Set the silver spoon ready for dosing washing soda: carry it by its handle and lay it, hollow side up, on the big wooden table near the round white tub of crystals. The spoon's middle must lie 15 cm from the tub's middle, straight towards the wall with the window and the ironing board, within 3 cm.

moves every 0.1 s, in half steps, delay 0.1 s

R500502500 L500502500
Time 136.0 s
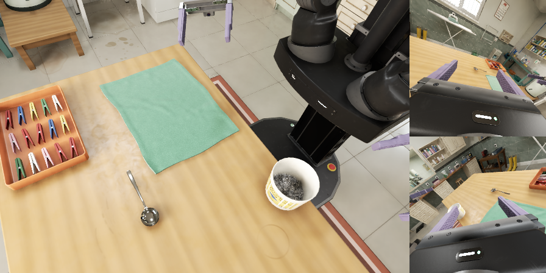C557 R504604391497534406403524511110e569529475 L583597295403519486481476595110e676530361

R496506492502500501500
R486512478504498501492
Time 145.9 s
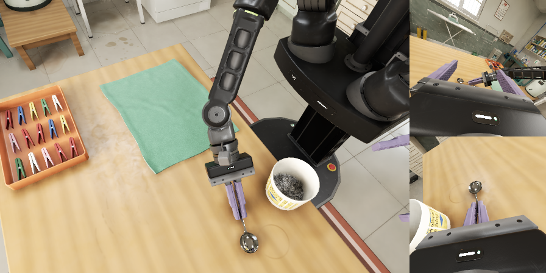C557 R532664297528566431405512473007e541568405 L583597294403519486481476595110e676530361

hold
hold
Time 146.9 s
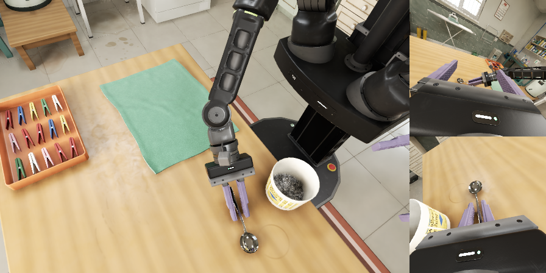C557 R532664297528566430405512473022e541568405 L583598294403519486481476595110e676530361

R497466516500500500540
R494448523500500500540
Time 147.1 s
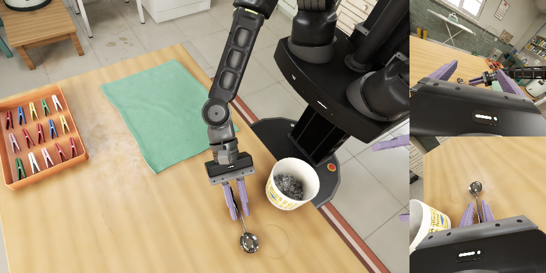C557 R532662297528566430405511473022e541567406 L583598294403519486481476595110e676530361

R489436532500500500540
R484430541500500500540
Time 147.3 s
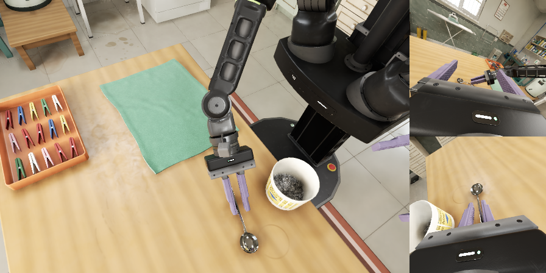C557 R531657300528566430404511473022e542563408 L583598294403519486481476595110e676530361

R485432545500500500540
R485440545500500500537
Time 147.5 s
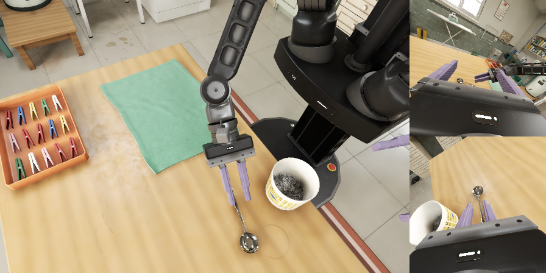C557 R529649304528566430404511473033e543557413 L583597294403519486481476595110e676530361

R489452539
R490466530
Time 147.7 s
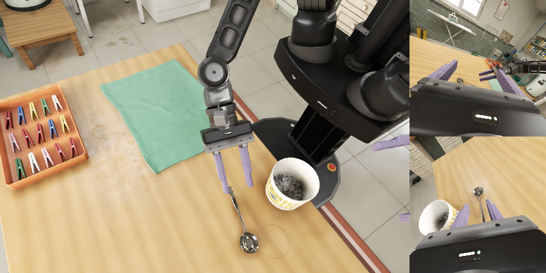C557 R528642309527566430404511473051e545551417 L583597294403519486481476595110e676530361

R494482519
R497494508
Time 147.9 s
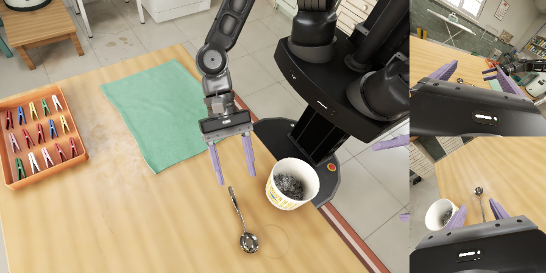C557 R526638312527566430404511473069e545549420 L583597294403519486481476595110e676530361

R501500503
hold
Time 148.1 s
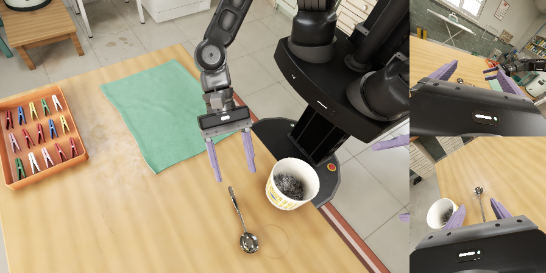C557 R526637313527566430404511473070e545548421 L583597294403519486481476595110e676530361

hold
hold
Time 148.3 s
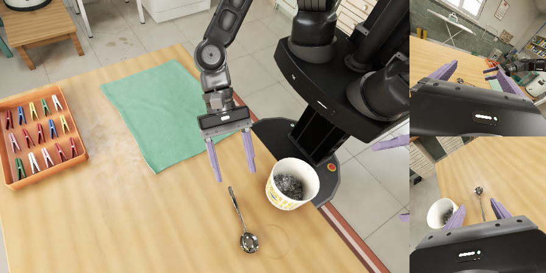C557 R526637313527566430404511473070e546548421 L583598294403519486481476595110e676530361

hold
hold
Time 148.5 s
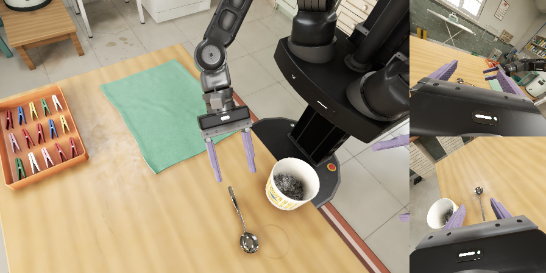C557 R526637313528566430404511473070e546548421 L583597294403519486481476595110e676530361

hold
hold
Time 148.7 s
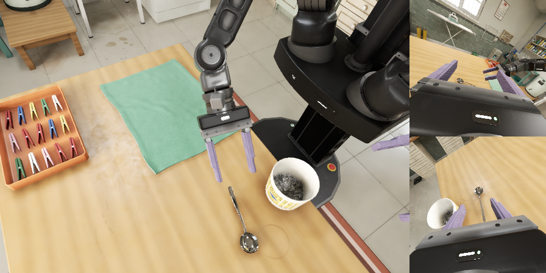C557 R526637313528566430404511473070e546548421 L583597294403519486481476595110e676530361

done
